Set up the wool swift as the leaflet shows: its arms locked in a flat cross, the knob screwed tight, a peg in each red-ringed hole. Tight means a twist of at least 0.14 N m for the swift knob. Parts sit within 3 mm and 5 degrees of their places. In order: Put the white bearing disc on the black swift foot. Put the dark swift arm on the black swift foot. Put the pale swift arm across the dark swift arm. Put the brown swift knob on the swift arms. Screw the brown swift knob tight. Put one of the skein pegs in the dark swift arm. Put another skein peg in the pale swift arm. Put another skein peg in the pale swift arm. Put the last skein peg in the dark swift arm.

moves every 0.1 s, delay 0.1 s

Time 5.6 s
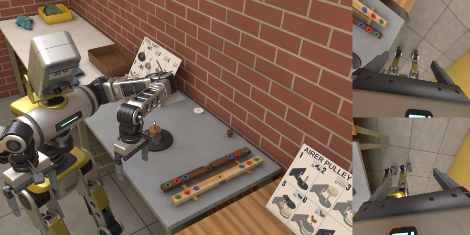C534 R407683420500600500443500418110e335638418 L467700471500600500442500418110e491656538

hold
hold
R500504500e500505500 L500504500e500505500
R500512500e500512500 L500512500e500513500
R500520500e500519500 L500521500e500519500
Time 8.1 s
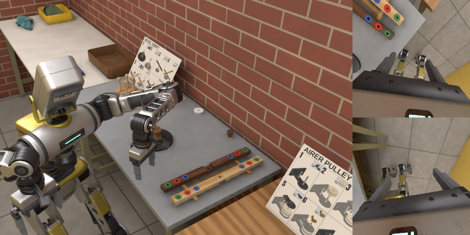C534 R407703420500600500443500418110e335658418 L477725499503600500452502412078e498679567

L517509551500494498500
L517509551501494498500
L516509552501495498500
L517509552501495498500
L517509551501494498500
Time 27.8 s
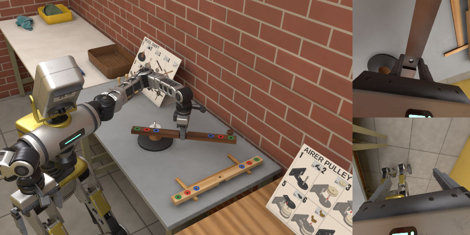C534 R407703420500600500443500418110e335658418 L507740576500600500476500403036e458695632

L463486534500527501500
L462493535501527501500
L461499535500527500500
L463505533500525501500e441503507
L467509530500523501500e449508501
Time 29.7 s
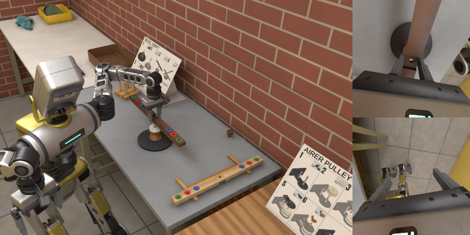C534 R407703420500600500443500418110e335658418 L477741603500600500416500445036e415696639

L500505500
L500504500
L500504500
L500505500
L500505500
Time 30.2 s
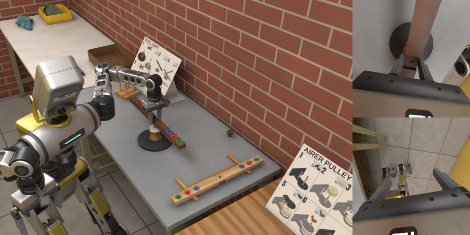C534 R407703420500600500443500418110e335658418 L477744603500600500416500445036e414696639

L499505500
L499505500
L500505500
L500505500
L500505500
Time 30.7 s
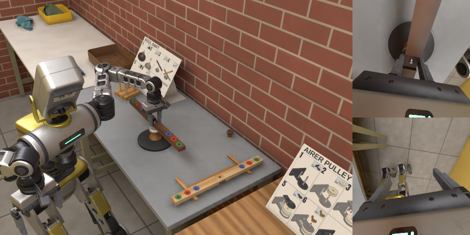C534 R407703420500600500443500418110e335658418 L477747603500600500416500445036e414696639

L500504500e500503500
L500505500e501505500
L500505500
L500505500
L500503500
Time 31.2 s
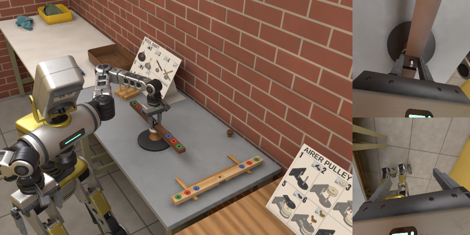C534 R407703420500600500443500418110e335658418 L477750603500600500416500445036e414697639

hold
hold
L500500500500500500522
hold
hold
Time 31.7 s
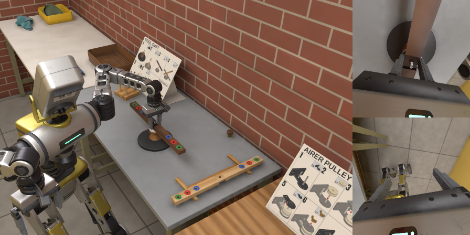C534 R407703420500600500443500418110e335658418 L477751603500600500416500445058e414697639

hold
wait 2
L500492500
L501482499
L504471496500498500500
L510465491500494500500
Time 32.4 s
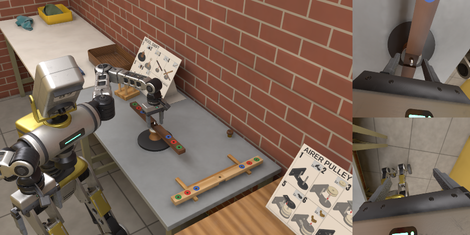C534 R407703420500600500443500418110e335658418 L477747603500600500416500445058e414696639

L522476481500488501500e540496503
L534491471500482501500
L539499466500479500500
L539502465500478500500
L539504466500478500500
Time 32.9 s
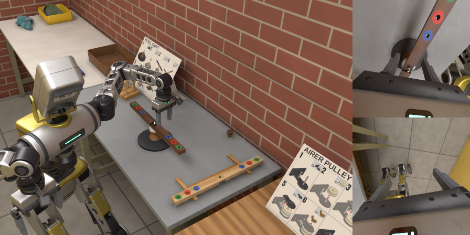C534 R407703420500600500443500418110e335658418 L493737590500600500436500423058e444693637

L539504466500478499500
L539503466500478499500
L539503466499478500500
L540504466499478499500
L539504466500479499500
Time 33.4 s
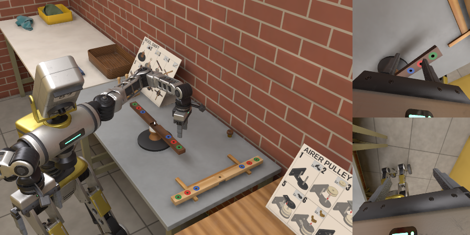C534 R407703420500600500443500418110e335658418 L514739571499600500473499404058e472698624

L539504466500479499500
L539504467500478499500e535507463
L540505467500478499500
L540506467500479499500
L539508467500479499500
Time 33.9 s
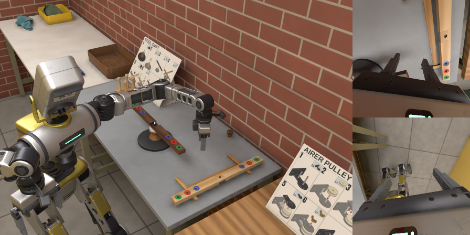C534 R407703420500600500443500418110e335658418 L536742552499600500514500401058e490703602

L539508467500479499500
L537508469500480499500
L534508472500481499500
L526506480500486499500
L517504487501491498500
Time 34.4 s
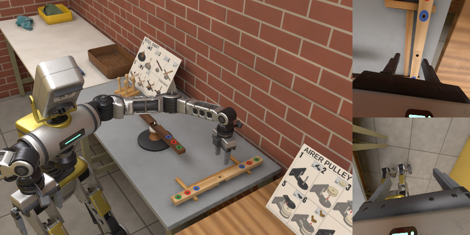C534 R407703420500600500443500418110e335658418 L555747535499600500549500413058e499704577

L509501494
L503500499500499499500
hold
hold
hold
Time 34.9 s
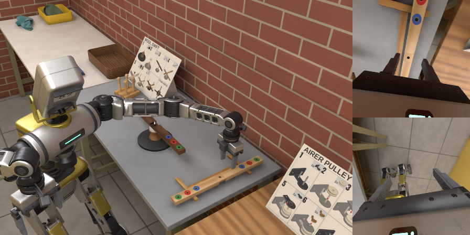C534 R407703420500600500443500418110e335658418 L558747533500600500554500416058e500704574

L500509501
L499519502500499500500
L498527503
L498529502500499500500e498509506
L499530501
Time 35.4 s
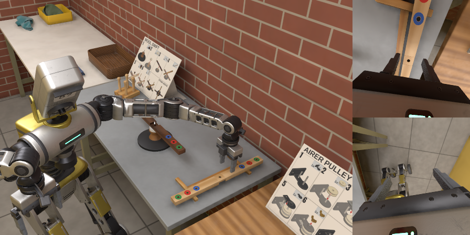C534 R407703420500600500443500418110e335658418 L557756534500600500555500416058e499708576

L500529500
L500523500
L500515500
L500507500
hold
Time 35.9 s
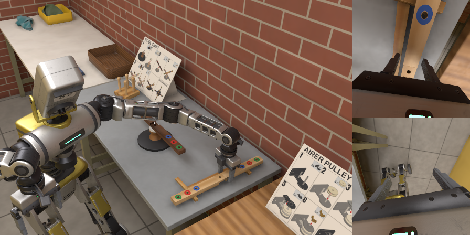C534 R407703420500600500443500418110e335658418 L557768534500600500555500417058e499712576

hold
L500500500500500500460
L500500500500500500460
L500500500500500500460
L500500500500500500490
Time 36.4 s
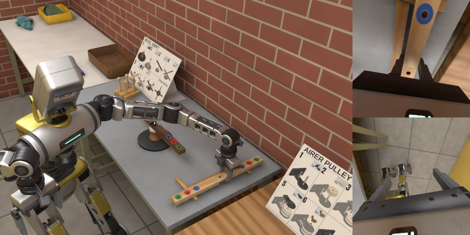C534 R407703420500600500443500418110e335658418 L557768534500600500555500417035e499712576

L500500500500500500490
L500500500500500500490
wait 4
L500491500
L499481501
L493470507
L485465515
L477465523
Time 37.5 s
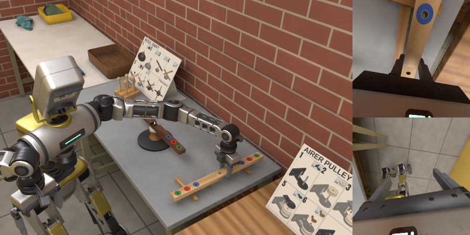C534 R407704420500600500443500418110e335658418 L555759536500600501555500416035e498709582

L472469528
L468473531
L467475532e481487543
L466478534
L465481535
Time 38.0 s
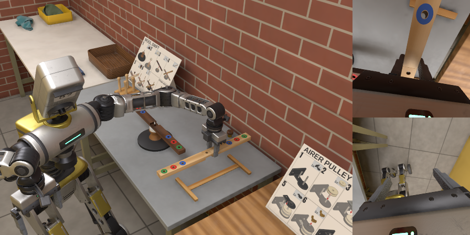C534 R407704420500600500443500418110e335658418 L539744552501600500555500416035e489703605

L464486536
L463490536
L463493537
L463494537
L463495537
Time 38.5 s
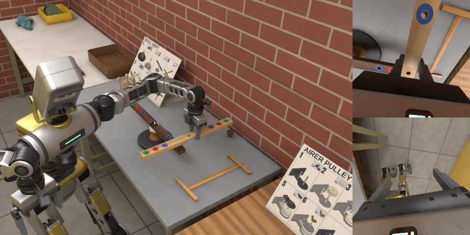C534 R407703420500600500443500418110e335658418 L522738570501600500555500416035e474699622

L463496537
L463498536
L462500537
L463502537
L464503536e444496511
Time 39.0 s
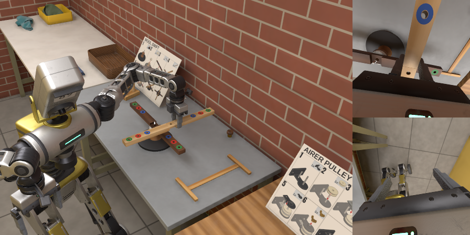C534 R407703420500600500443500418110e335658418 L499737592500600500555500416035e440691638

L466505534e446501507
L469506530e452501502
L479508521e466501500
L489509511
L496506504
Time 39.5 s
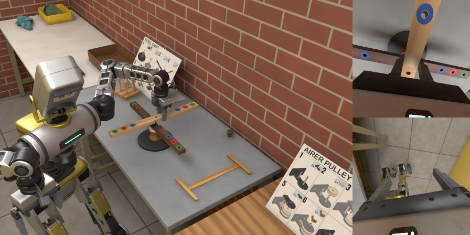C534 R407704420500600500443500418110e335658418 L484741607500600500555500416035e419692639

hold
hold
hold
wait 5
L500501500
L500503501
